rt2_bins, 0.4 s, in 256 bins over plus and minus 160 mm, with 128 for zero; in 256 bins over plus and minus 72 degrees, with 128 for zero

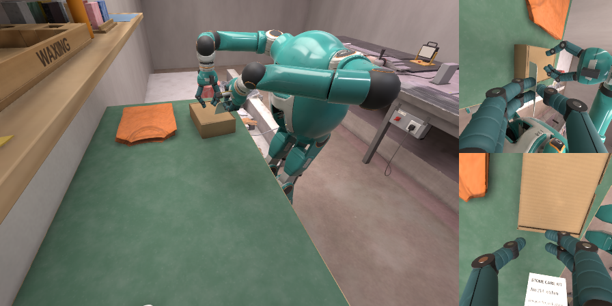R 476 -63 174, 0 1 -100, -99 -15 0, 30, tips 0 -24 146, 12 23 147, -12 23 146. L 452 86 239, 1 -76 -65, 0 -65 76, 0, tips 0 9 145, 12 -8 146, -12 -7 145. Base. Camera 768 779 585, -34 -71 -62, -91 42 1

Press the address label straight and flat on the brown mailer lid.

0 128 128 128 128 128 128 193 128 128 128 128 128 128 128 128 128 128 128 128 128 128 128 255 128 128 128 128 128 128 128 128 128 125 115 127
